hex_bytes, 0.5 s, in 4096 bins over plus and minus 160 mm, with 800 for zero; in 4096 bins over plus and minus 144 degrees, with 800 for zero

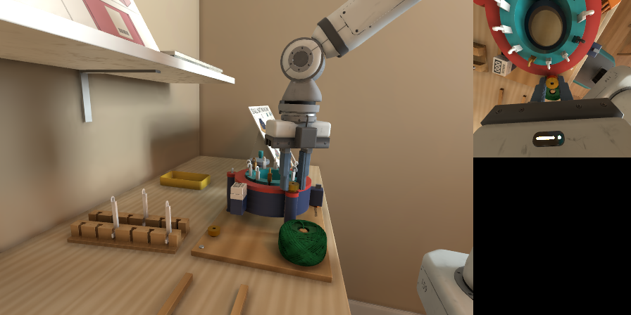R 114 153 468, 0 100 0, 98 0 21, 24. Base. Camera 1060, 1 22 98, 100 -3 0

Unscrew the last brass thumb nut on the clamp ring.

8008008008007FF6A8A4D800800800
